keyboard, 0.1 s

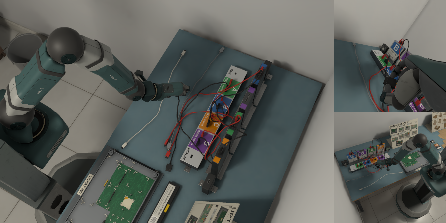R -52 1321 734, 20 96 21, 97 -22 11, 9, tips 18 30 107, 18 63 108, 6 45 66. Base. Camera 1431, -7 89 45, 100 7 0

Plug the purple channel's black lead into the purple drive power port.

> a10 f2 i3 e2 j1 x9
